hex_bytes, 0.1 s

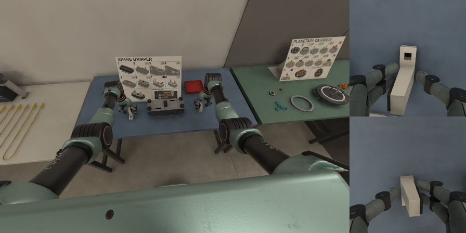R 182 684 524, -8 100 1, -99 -8 -12, 27, tips 0 -22 145, 12 22 146, -12 22 146. L -299 702 486, 7 100 2, -99 7 -10, 26, tips 0 21 144, 12 -22 146, -12 -22 146. Base. Camera 1529, 0 84 54, 100 0 0

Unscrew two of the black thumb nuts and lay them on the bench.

80180A74380080682BC128008008008008008008008008008047F9780800800800C3780080E8038007F3801800800800800800800
